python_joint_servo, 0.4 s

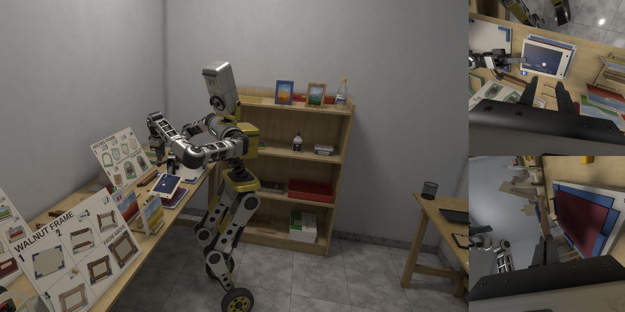R joints 34 62 -72 123 -40 13 -1, 347 -49 100, 27 93 -23, -8 -22 -97, 3. L joints 90 32 -68 98 106 -103 39, 407 80 268, -14 -23 -96, 50 82 -26, 36. Torso joints 400. Base. Camera 611 1634 846, -34 -88 -34, -94 34 6
right.servo_j([0.596, 1.089, -1.256, 2.141, -0.700, 0.219, -0.015])
right.gripper.move(0.003)
left.servo_j([1.566, 0.559, -1.179, 1.717, 1.846, -1.792, 0.686])
left.gripper.move(0.036)
torso.move(0.400)
base.move(0.000, 0.000, 0.000)

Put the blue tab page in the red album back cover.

right.servo_j([0.528, 1.083, -1.213, 2.114, -0.659, 0.248, -0.043])
right.gripper.move(0.000)
